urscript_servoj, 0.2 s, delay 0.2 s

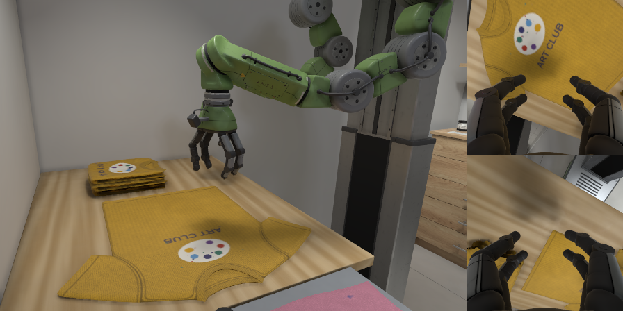R joints 14 -37 67 80 123 144 -8, 386 -273 160, 0 0 -100, -45 89 0, 71, tips 18 -47 147, 18 39 147, -18 39 147, -18 -39 147. L joints -21 3 47 59 127 139 -96, 513 32 161, 0 0 -100, 45 -89 0, 71, tips 18 47 147, 18 -39 147, -18 -39 147, -18 39 147. Torso joints 812. Base. Camera 797 677 379, -44 -86 -26, -89 45 3
servoj([0.2426, -0.6400, 1.1772, 1.3991, 2.1417, 2.5216, -0.1368]) # right
rq_move(112) # right
set_thumb([0.018, -0.047, 0.147]) # right
set_index([0.018, 0.039, 0.147]) # right
set_middle([-0.018, 0.039, 0.147]) # right
set_ring([-0.018, -0.039, 0.147]) # right
servoj([-0.3619, 0.0544, 0.8160, 1.0272, 2.2117, 2.4347, -1.6766]) # left
rq_move(112) # left
set_thumb([0.018, 0.047, 0.147]) # left
set_index([0.018, -0.039, 0.147]) # left
set_middle([-0.018, -0.039, 0.147]) # left
set_ring([-0.018, 0.039, 0.147]) # left
set_torso([0.812])
set_base([0.000, 0.000, 0.0000])

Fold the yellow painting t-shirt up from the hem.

servoj([0.1809, -0.5557, 1.1006, 1.3425, 2.2257, 2.4072, -0.2467]) # right
rq_move(158) # right
set_thumb([0.018, -0.031, 0.147]) # right
set_index([0.018, 0.031, 0.147]) # right
set_middle([-0.018, 0.031, 0.147]) # right
set_ring([-0.018, -0.031, 0.147]) # right
servoj([-0.2861, -0.0163, 0.7660, 1.1323, 2.2359, 2.3940, -1.4729]) # left
rq_move(158) # left
set_thumb([0.018, 0.031, 0.147]) # left
set_index([0.018, -0.031, 0.147]) # left
set_middle([-0.018, -0.031, 0.147]) # left
set_ring([-0.018, 0.031, 0.147]) # left
set_base([0.000, 0.000, 0.0002])
